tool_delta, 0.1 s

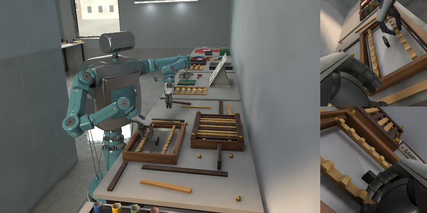R -101 641 1362, 1 100 2, 98 0 -21, 11, tips 15 33 125, 24 58 126, 6 59 125. L 33 548 1611, 0 100 0, -7 0 100, 26, tips 15 -27 125, 24 -67 125, 7 -68 126. Base. Camera 686, -1 33 95, 100 4 0

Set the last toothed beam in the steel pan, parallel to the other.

R500500501500500500489t502513496i498492498m500494498 L500500500500500500501t500501500i500498500m500499500 B500500500
